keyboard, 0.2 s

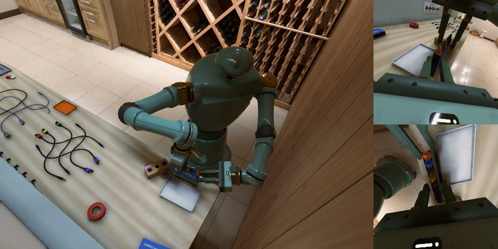R 15 721 431, 0 100 -1, -45 -1 -89, 32. L 91 742 398, -96 24 10, 10 0 99, 20. Camera 1658, 3 74 67, 100 -4 0

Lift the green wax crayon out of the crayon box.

R> r11 L> x1
